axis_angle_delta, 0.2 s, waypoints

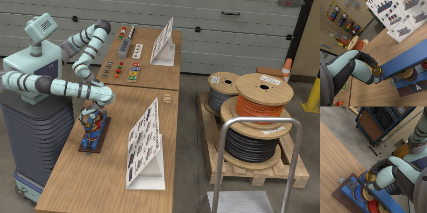R 534 -146 999, -1 0 -100, -88 -48 0, 31, tips 13 17 105, 20 61 106, 6 62 105. L 421 96 1000, 0 0 -100, -77 -63 0, 32, tips 13 -17 104, 20 -61 106, 6 -62 106. Base. Camera 1469 -1170 2085, -37 73 -58, 87 49 6

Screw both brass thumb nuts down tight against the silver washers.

right position: 0.0 -0.1 0.0; rotation: -0.44 -0.52 -0.73 0.7; gripper: 1.0; thumb: 0.0 0.5 0.0; index: 0.0 -0.6 0.0; middle: 0.0 -0.5 0.0
left position: 0.0 0.0 0.0; rotation: 0.00 0.03 -1.00 1.5; gripper: 1.0; thumb: 0.0 -1.0 0.0; index: 0.0 0.5 0.0; middle: 0.0 0.6 0.0
base: 0.0 0.0 0.0
